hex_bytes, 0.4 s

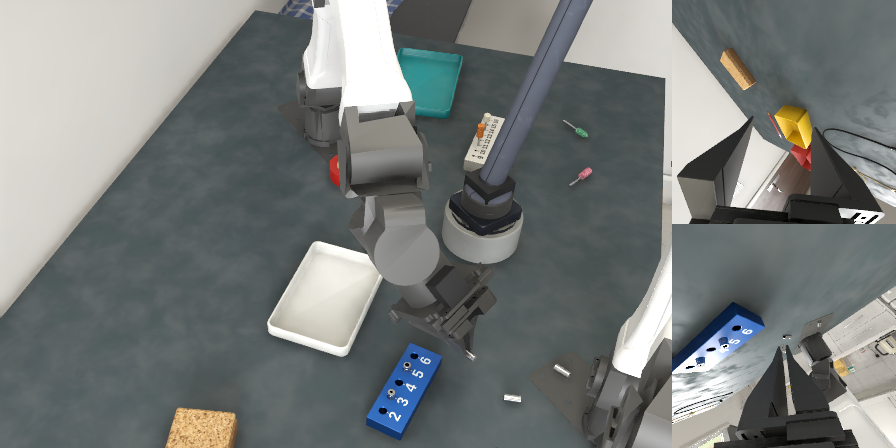R 135 659 500, 60 73 -33, 71 -30 64, 7. L 98 580 244, -68 72 10, 43 51 -74, 75. Camera 709, 0 69 72, 100 0 0

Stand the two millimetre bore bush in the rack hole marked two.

7CE76C7437E688ADD6FFF800800800800800800000
